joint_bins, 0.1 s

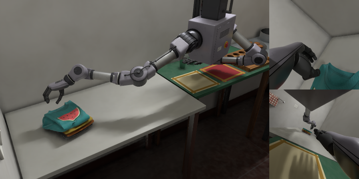R joints -61 14 141 -96 60 96, 108 -39 862, 9 60 -80, 36 72 59, 29, tips 55 104 74, 30 143 97, 5 154 102, -20 144 98, -44 122 85. L joints 25 63 53 18 -48 27, 427 906 946, 1 41 -91, -61 -72 -33, 32, tips 15 -23 124, 23 -70 125, 5 -69 125, -13 -69 122, -33 -70 109. Torso joints 349. Base. Camera -676 1438 1703, 58 -63 -52, -74 -67 -2

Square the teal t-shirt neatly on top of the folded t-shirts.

128 128 128 128 128 128 77 128 128 128 128 128 128 128 128 128 128 128 128 128 128 128 137 124 122 125 130 111 82 128 128 128 128 128 128 128 128 128 128 128 128 128 128 128 128 128 128 128
